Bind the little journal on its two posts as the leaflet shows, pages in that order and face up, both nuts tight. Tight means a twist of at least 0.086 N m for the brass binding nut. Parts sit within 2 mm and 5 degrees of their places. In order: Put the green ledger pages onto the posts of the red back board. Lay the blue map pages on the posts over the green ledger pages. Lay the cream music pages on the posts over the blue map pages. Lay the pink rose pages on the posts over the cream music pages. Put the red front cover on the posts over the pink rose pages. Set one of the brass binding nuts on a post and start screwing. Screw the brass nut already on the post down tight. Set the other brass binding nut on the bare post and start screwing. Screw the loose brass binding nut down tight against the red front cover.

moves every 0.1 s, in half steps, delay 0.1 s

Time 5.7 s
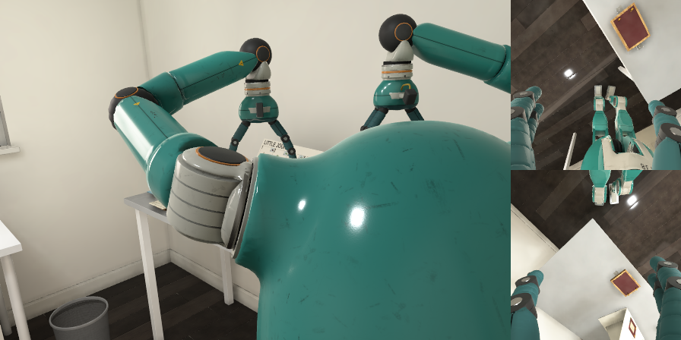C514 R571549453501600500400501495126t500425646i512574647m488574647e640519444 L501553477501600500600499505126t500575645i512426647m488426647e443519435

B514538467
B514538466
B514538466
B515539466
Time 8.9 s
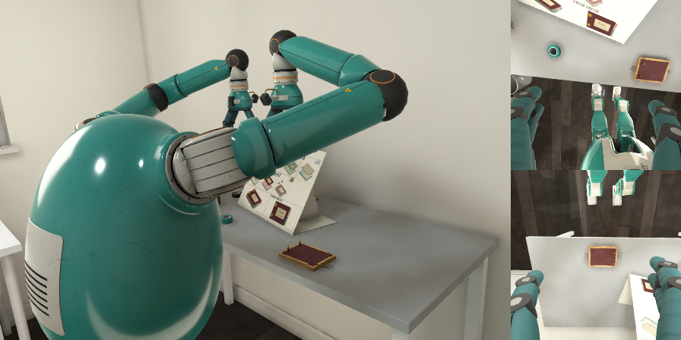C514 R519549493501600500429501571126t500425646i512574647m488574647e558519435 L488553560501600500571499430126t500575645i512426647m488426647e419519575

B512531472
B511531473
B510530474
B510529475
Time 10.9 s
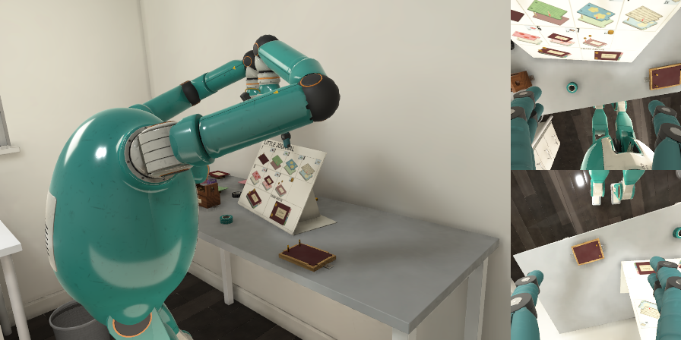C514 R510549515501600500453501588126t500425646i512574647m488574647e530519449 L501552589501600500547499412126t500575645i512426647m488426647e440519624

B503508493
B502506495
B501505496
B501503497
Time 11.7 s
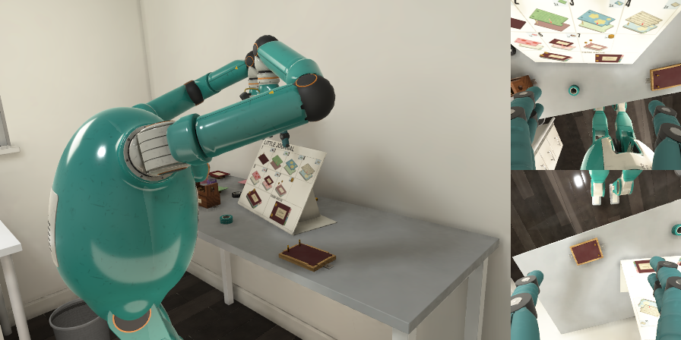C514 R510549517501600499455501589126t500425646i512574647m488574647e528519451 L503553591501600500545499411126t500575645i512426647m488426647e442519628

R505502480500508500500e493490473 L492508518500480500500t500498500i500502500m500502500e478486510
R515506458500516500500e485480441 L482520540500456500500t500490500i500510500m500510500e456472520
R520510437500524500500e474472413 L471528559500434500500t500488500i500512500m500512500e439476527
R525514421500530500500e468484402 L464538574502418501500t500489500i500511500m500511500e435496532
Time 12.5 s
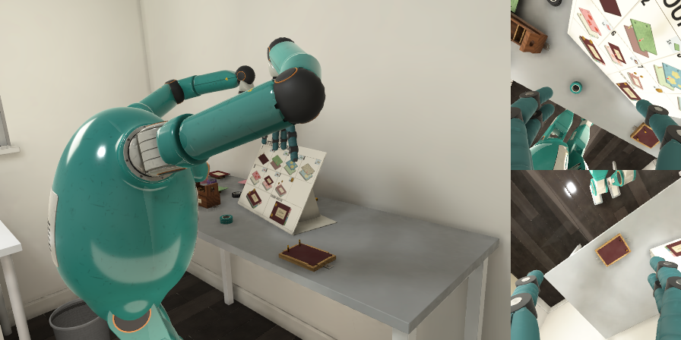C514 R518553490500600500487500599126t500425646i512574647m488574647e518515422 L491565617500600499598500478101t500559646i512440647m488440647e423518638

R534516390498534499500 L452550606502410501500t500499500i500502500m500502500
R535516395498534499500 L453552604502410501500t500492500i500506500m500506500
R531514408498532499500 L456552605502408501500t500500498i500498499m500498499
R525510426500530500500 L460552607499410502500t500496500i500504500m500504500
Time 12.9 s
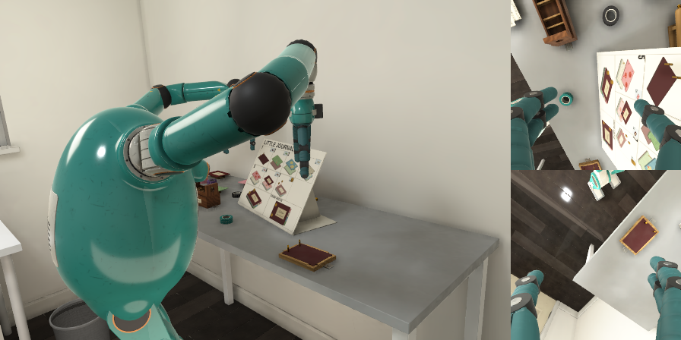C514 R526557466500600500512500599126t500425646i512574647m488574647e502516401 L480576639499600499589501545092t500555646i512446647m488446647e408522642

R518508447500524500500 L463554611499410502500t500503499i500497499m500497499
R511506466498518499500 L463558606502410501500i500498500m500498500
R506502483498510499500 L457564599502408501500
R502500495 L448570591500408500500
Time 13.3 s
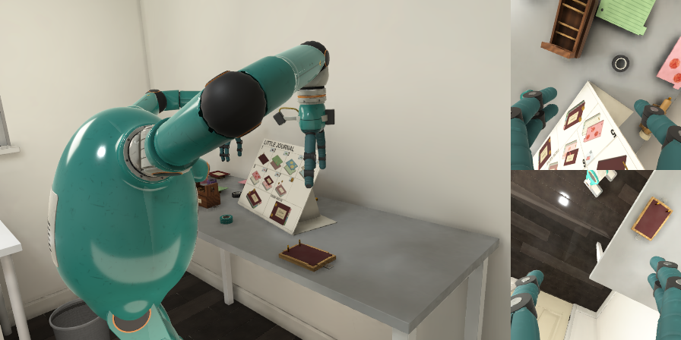C514 R529558456500600500528500596126t500425646i512574647m488574647e492515394 L472589663499600498540503592096t500557645i512444647m488444647e401526643

L437576575500410500500i500499500m500499500
L429582564502410501500
L426584556503412499500
L429580554501418498500
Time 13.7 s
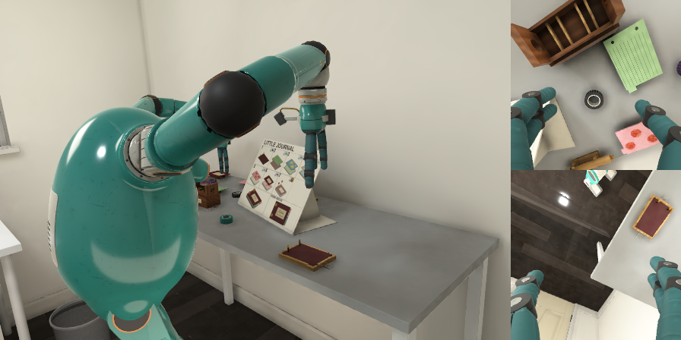C514 R529558456500600500529500596126t500425646i512574647m488574647e491515394 L458606679500600497473503596097t500558645i512443647m488443647e396531644

L439568547500434500500
L450556539500450500500
L463540527500472500500
L475526517
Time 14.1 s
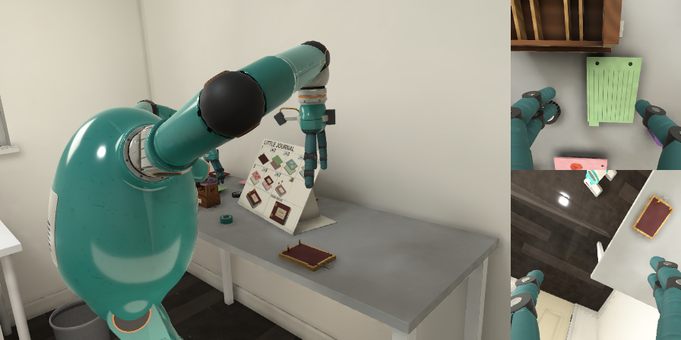C514 R529558456500600500529500596126t500425646i512574647m488574647e492515394 L446620688502600497433504574097t500558645i512443647m488443647e391535645

L488514508
hold
hold
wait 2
L500510504e507498499
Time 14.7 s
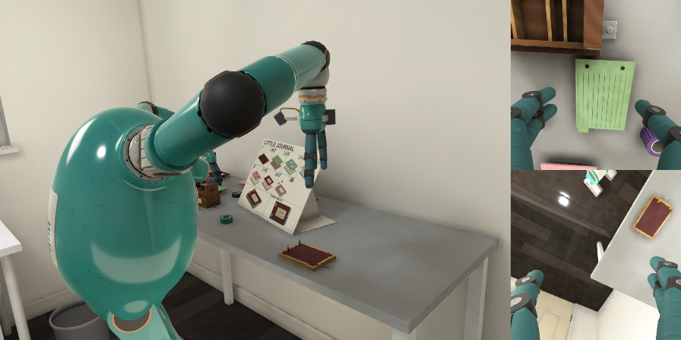C514 R529558456500600500529500596126t500425646i512574647m488574647e492515394 L443622690502600497433504574097t500558645i512443647m488443647e391537645

L498520510
L500526511503500499500
L500530511
L499530508
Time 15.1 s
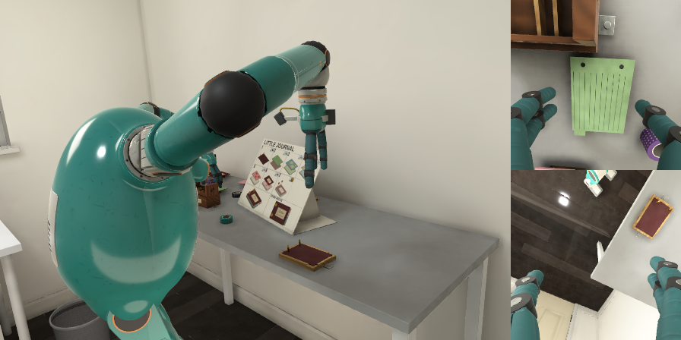C514 R529558456500600500529500596126t500425646i512574647m488574647e492515394 L443626692502600498433503574097t500558645i512443647m488443647e392538645

L498524504
L499518502
L500512500
L501506498
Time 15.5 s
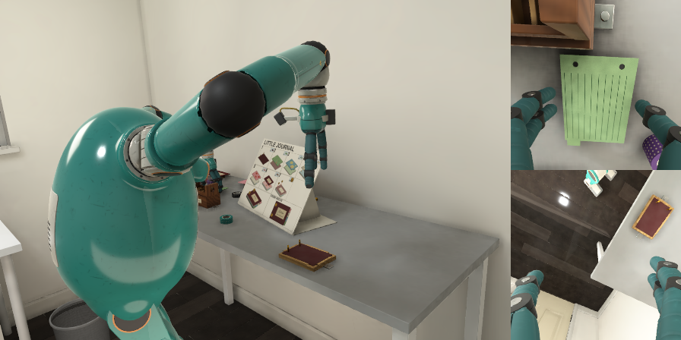C514 R529558456500600500529500596126t500425646i512574647m488574647e492515394 L443631693502600498433503574097t500558645i512443647m488443647e394541645

hold
L500500500
hold
Lt500495500i500504500m500504500
Lt500487500i500511500m500511500
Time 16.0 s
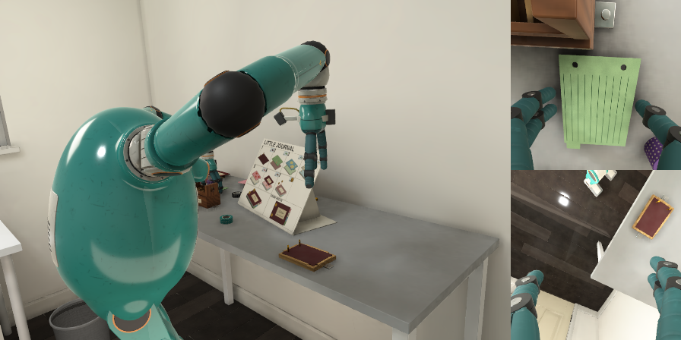C514 R529558456500600500529500596126t500425646i512574647m488574647e492515394 L443632693503600498433503574097t500558645i512443647m488443647e394542645

Lt500488500i500512500m500512500
Li500510500m500510500
Lt500504500i500501500m500501500
Lt500502500
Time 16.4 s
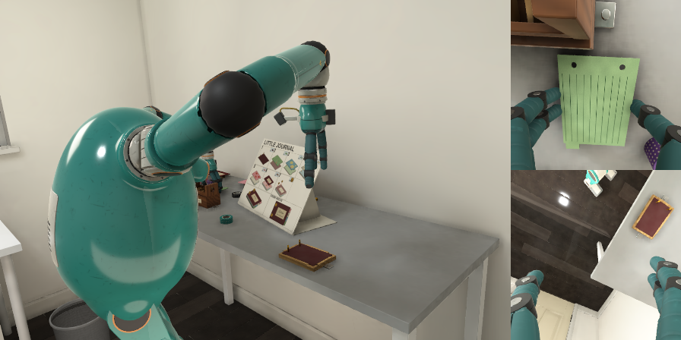C514 R529558456500600500529500596126t500425646i512574647m488574647e492515394 L443632693503600498433503574082t500551645i512451647m488451647e394542645

hold
Lt500495500i500504500m500504500
Lt500496500
Li500505500
Lm500504500
L500498500
L500486500
L500468500i500503500
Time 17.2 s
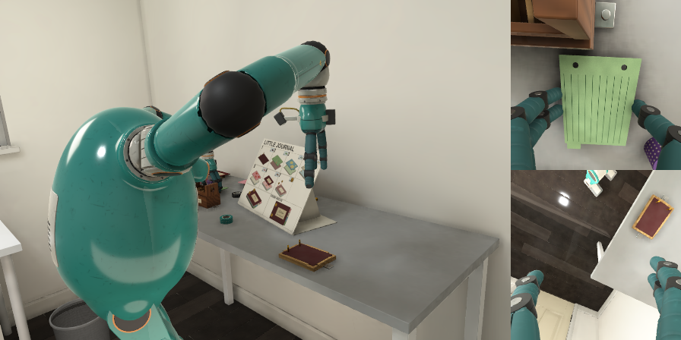C514 R529558456500600500529500596126t500425646i512574647m488574647e492515394 L443632693502600498433503574083t500552645i512452647m488452647e394541645

L502450501
L505438504
L512432508
L516436507
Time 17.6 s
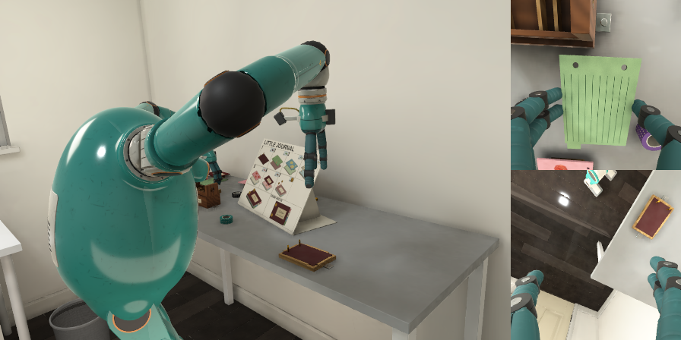C514 R529558456500600500529500596126t500425646i512574647m488574647e492515394 L444620693503600498433503574083t500553645i512452647m488453647e392537645

L519436506
L524438500499502502500
L539446463500508500500
L552460420500514500500
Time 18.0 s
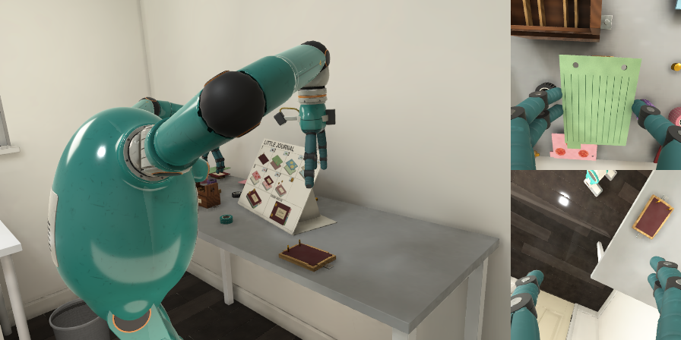C514 R529558456500600500529500596126t500425646i512574647m488574647e492515394 L449607693502600498434503575083t500553645i512452647m488453647e394533645

L550478395500520500500
L546492385498526499500
L546500380498530499500
R500500500 L544500379497530501500e512488499
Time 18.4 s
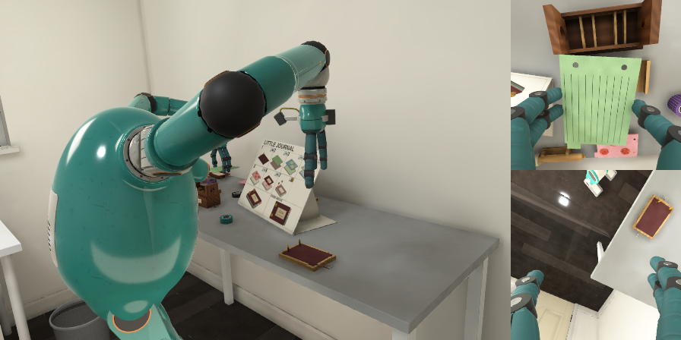C514 R529558456500600500529500596126t500425646i512574647m488574647e492515394 L459602670502600498447503585083t500553645i512452647m488453647e391528644

L545500378497530501500
L547500378498530499500
L546502380498530499500
L545498382498530499500
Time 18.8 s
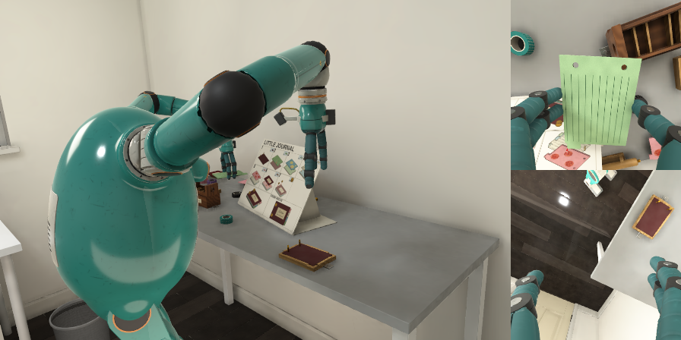C514 R529558456500600500529500596126t500425646i512574647m488574647e492515394 L469603644501600497467503595083t500553645i512452647m488453647e395527644

L544500379497530501500
L544500379497530501500e572508496
L546500380500530500500e579504490
L544500379500530500500e586508484
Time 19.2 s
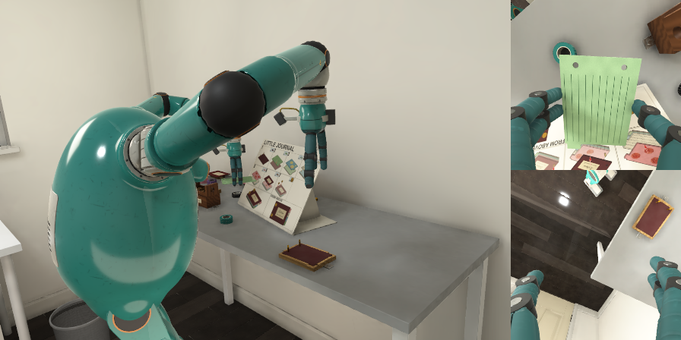C514 R529558456500600500529500596126t500425646i512574647m488574647e492515394 L479603617500600497490503599083t500553645i512452647m488453647e407529644

L543498381498530499500e590510477
L544502379498530499500e597512471
L546500380498530499500e601510460
L546500380498530499500
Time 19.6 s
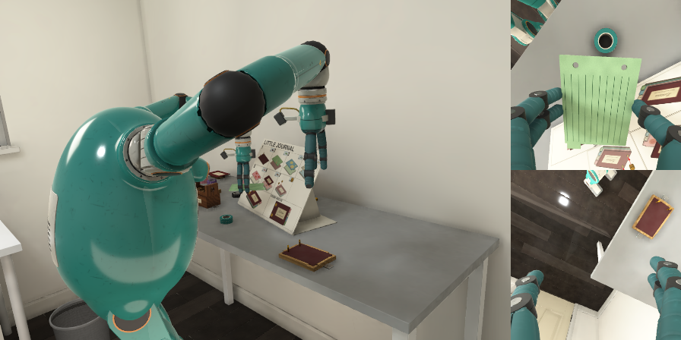C514 R529558456500600500529500596126t500425646i512574647m488574647e492515394 L489603591500600497512503599083t500553645i512452647m488453647e427531639

L546498380498528499500
L546502380500530500500
L549506384500530500500
L555510384498530499500
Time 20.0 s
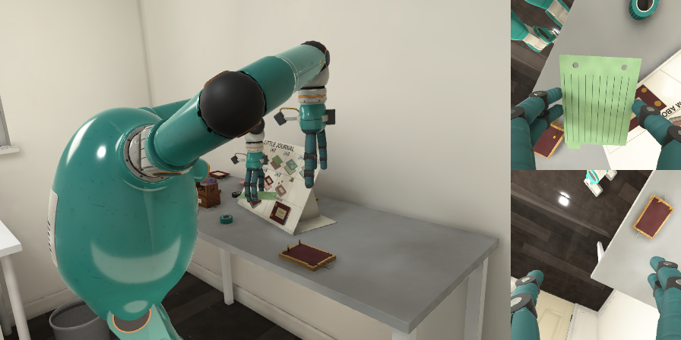C514 R529558456500600500529500596126t500425646i512574647m488574647e492515394 L498603565499600497534503594083t500553645i512452647m488453647e449533626

L563520390498530499500
L570528395499530497500
L572534401499530497500
L573534403501528498500
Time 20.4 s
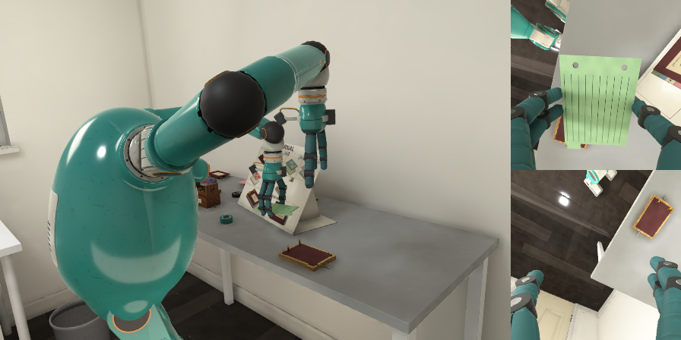C514 R529558456500600500529500596126t500425646i512574647m488574647e492515394 L512608542498600497554504584083t500553645i512452647m488453647e467538606

L573534403501528498500
L571534407499528497500
L561532420499522497500
L549528436499516497500
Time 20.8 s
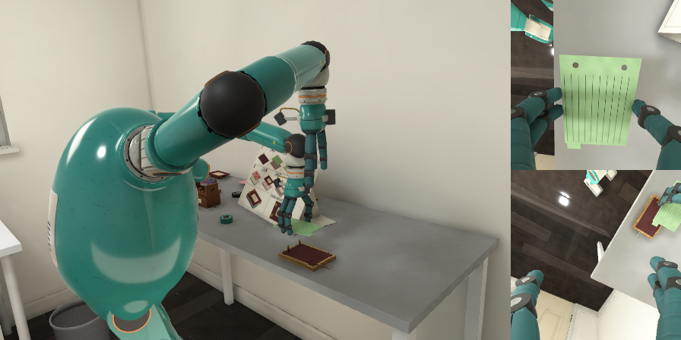C514 R529558456500600500529500596126t500425646i512574647m488574647e492515394 L527615521497600497570504571083t500553645i512452647m488453647e477545579

L535524457
L523518473
L514510489501500498500
hold
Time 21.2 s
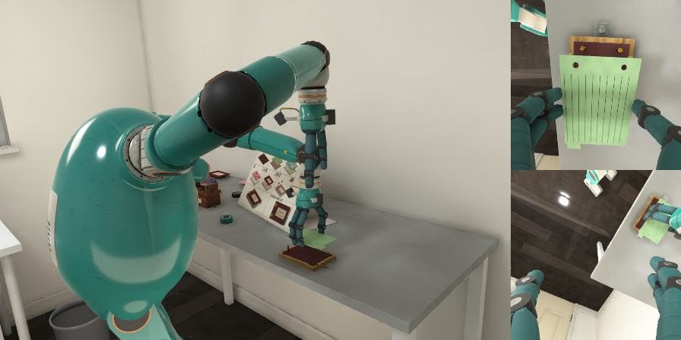C514 R529558456500600500529500596126t500425646i512574647m488574647e492515394 L534620512497600497574504567083t500553645i512452647m488453647e478549562

hold
hold
hold
L493510506
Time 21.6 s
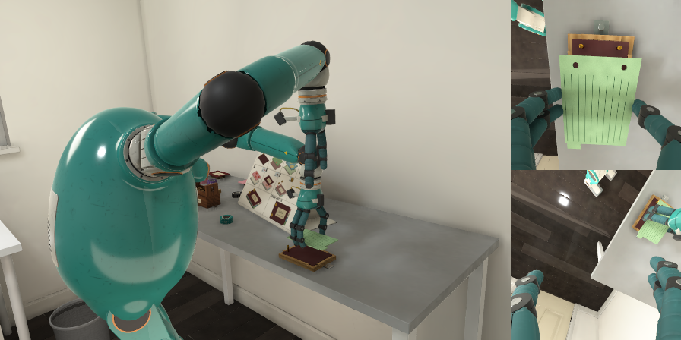C514 R529558456500600500529500596126t500425646i512574647m488574647e492515394 L534620512497600497574504567083t500553645i512452647m488453647e478550560

L488522512
L486526516
L487524514
L491518511
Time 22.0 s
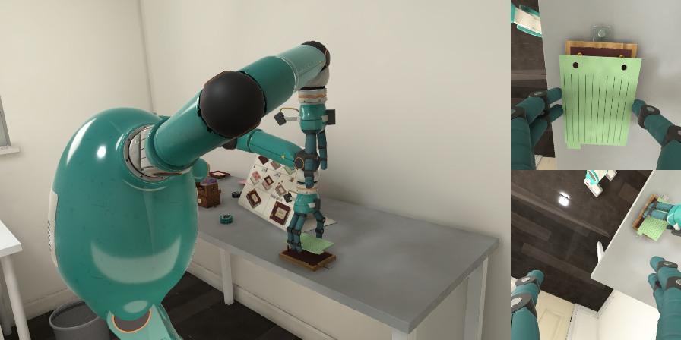C514 R529558456500600500529500596126t500425646i512574647m488574647e492515394 L532624515498600497574504567083t500553645i512452647m488453647e478551564

L493512506
L497510503
L499508502
L499506502
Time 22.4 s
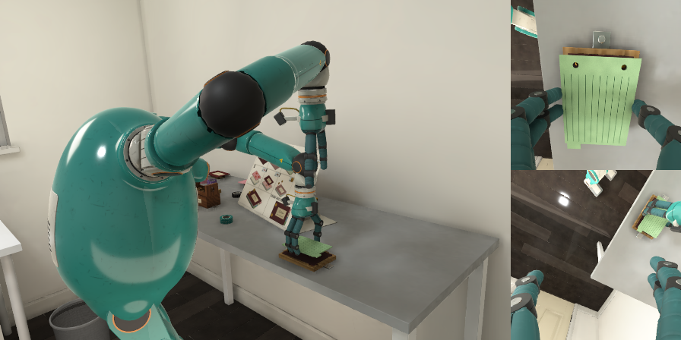C514 R529558456500600500529500596126t500425646i512574647m488574647e491515394 L531627516498600497574504567083t500553645i512452647m488453647e478553567

L500504500
L500504500
L500504500
hold
